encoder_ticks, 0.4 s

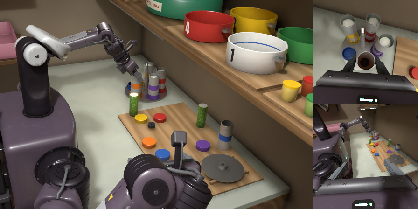R joints 88 119 -41 116 -77 87 -122, 254 -320 327, 21 91 -36, 98 -22 0, 110. L joints 138 81 -124 92 -70 -4 -71, 559 515 104, 56 10 -82, 18 -98 0, 56. Torso joints 529. Base. Camera -40 -868 827, 40 77 -50, 90 -43 5
3047,3400,1580,3367,1176,3040,655,110,3618,2964,636,3091,1248,1999,1245,56,529,0,0,2048

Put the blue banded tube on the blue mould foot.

3048,3399,1580,3367,1176,3039,655,110,3644,2928,676,3054,1184,2024,1243,60,529,0,0,2048
